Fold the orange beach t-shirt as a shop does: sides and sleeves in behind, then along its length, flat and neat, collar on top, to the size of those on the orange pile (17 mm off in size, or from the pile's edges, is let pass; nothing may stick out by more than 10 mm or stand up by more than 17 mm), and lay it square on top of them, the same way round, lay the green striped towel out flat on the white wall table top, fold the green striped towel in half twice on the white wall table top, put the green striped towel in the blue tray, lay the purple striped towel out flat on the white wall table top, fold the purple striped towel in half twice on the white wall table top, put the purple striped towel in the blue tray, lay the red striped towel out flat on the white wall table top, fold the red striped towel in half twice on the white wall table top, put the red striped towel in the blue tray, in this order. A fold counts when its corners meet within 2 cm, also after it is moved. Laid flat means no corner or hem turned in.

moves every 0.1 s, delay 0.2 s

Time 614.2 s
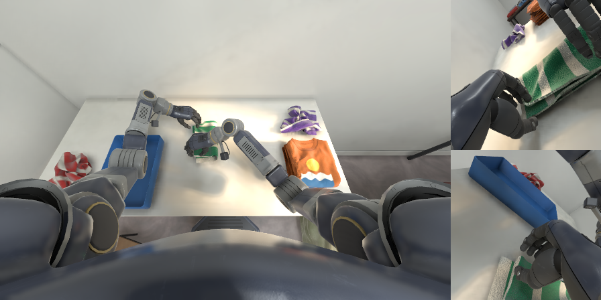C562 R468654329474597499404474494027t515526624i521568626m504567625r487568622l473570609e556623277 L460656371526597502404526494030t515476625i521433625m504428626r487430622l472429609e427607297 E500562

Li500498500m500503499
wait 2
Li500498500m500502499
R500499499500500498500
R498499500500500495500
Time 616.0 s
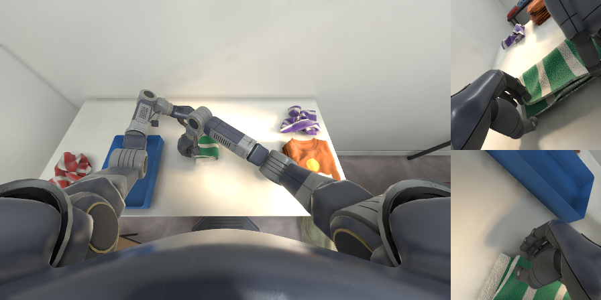C562 R464656330526597501404526494027t515526624i521568626m504567625r487568622l473570609e543611295 L460656371526597502404526494030t515476625i521430626m504431626r487430622l472429609e427607296 E500562

R500505499501500488500
R502502499501500492500
R505501499501500496500t500500501 L501499499
R507500498
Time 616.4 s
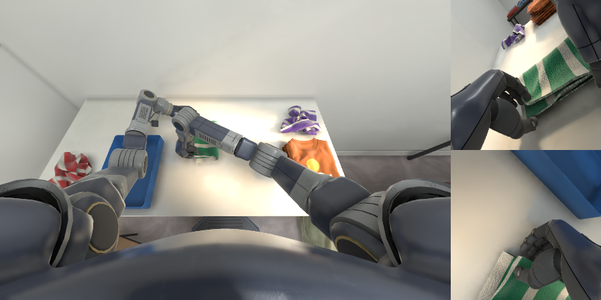C562 R464659330545589502411545495027t515526624i521568626m504567625r487568622l473570609e534605299 L460656371526597502404526494030t515476625i521431625m504431625r487430622l472429609e428607296 E500562

hold
R502500499t500501500 Li500500501
R500500499500500500500
hold
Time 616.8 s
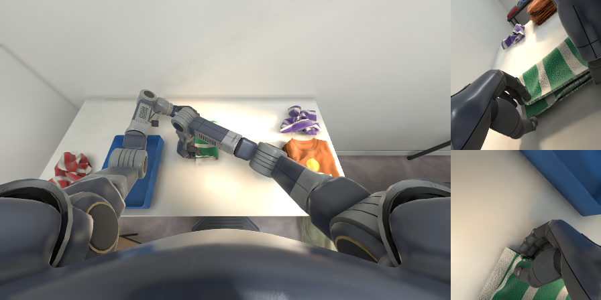C562 R466659330547588503412547495027t515526625i521568626m504567625r487568622l473570609e534605299 L460656371526597502404526494030t515476625i521431625m504431625r487430622l472429609e427607297 E500562

hold
Rt501501500
R502499499t501507500i500494500m500496501r500494500l500495500
Rt500507500
R503499500t500506500i500494500m500495500r500494500l500495500 Li499500499m500499500
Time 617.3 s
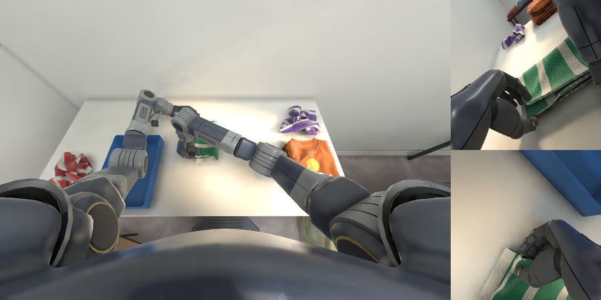C562 R466659330547588503412547495027t515526625i521568626m504567625r487568622l473570609e534605300 L460656371526597502404526494030t515476625i521431626m504431625r487430622l472429609e427607297 E500562

R503499500t500507500i500494500m500494500r500494500l500494500
R503499500t500506500i500494500m500494500r500494500l500494500
R503498500t500507499i500494499m500494499r500494499l500494500
R503498500t501508499i500493499m500494499r500494499l500494500 Li500501500
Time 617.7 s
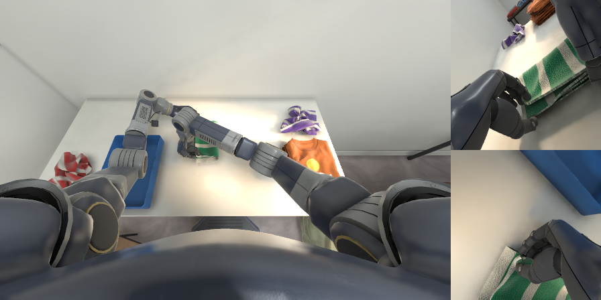C562 R467659330547588503412547495013t515533625i521560626m504561626r487560622l472563609e534605300 L460656371526597502404526494030t515476625i521430625m504431625r487430622l472429609e427607297 E500562

R503499500t501508499i500494500m500494500r500494500l500494500
Rt501503499i500494500m500494500r500495500l500494500
Ri500491498m500493499r500495500l500494500
Rm500492499 Lm501500501
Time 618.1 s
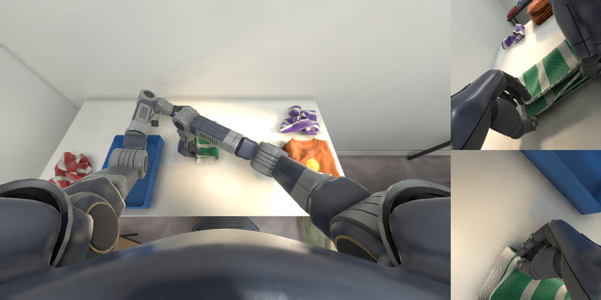C562 R467658331547588503412547495005t515536626i521556627m504556626r487552622l472555610e535605300 L460656371526597502404526494030t515476625i521430625m504431625r487430622l472429609e427607297 E500562

Rt500511497m501498498
Rt501519495i499492497m501497497
Rt502525492i498489496m501496497 Li500501500
Rt502525491i498488495
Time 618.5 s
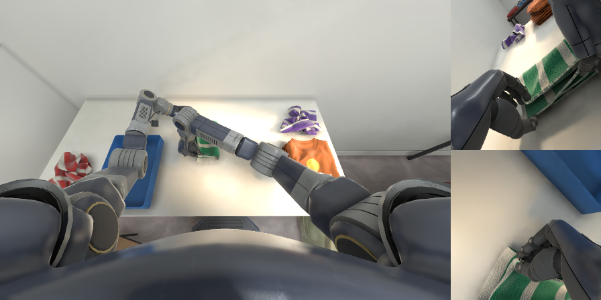C562 R467658331547588503412547495004t515533626i522551626m503551626r487548622l472549610e535605300 L460656371526597502404526494030t515476625i521430625m504431626r487430622l472429609e427607297 E500562

hold
Li499501500
Rt502523492
R501497499500500501500 L502496499m500500499
R501494499 L502494499
R502491498500500502500 L503491499
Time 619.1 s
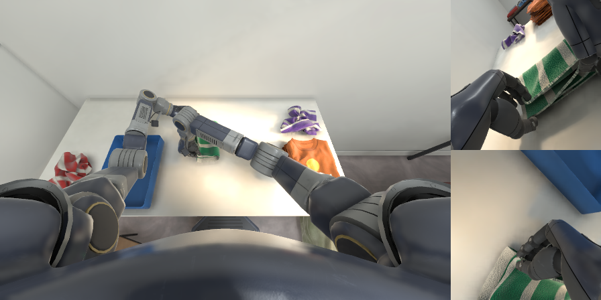C562 R467658331547588503412547495002t515536625i522553626m504553626r487548622l472549610e535605300 L460656371526597502404526494030t515476625i521431626m504431626r487430622l472429609e427607297 E500562

R503488497500500503500 L504489498m500499500
R505488496500500504500 L505488498
R507488496500500505500 L506488499501500501500
R509490495499500506500 L508489499m500499500
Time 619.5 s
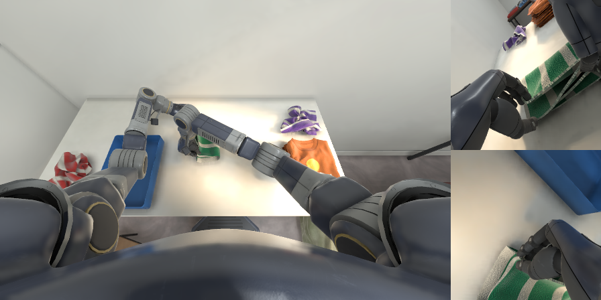C562 R468655330544590503411544495002t515536625i522553626m504553626r487548622l472549610e537606300 L461653371526597502404526494030t515476625i521431626m504431625r487430622l472429609e427607296 E500562

R510492495499500506500 L508490499500500501500
R509494495500500504500 L506493499
R507496496500500503500 L504495500500500501500
R504498496 L502497500m500499501
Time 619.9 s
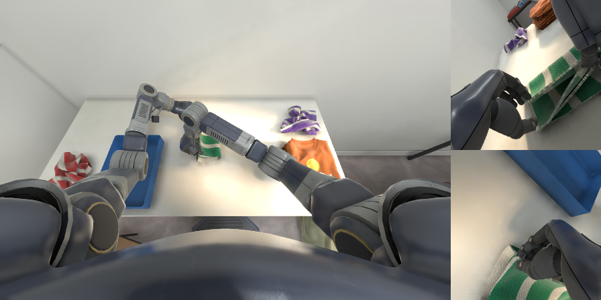C562 R471651329536593502407536495002t515537625i522553626m504553626r487548622l472549610e543609298 L463649370525597502403525494030t515476625i521431626m504431625r487430622l472429609e428608296 E500562

L501498500
Li499502499
hold
R500500499
R499501500500500499500 Lm501500500
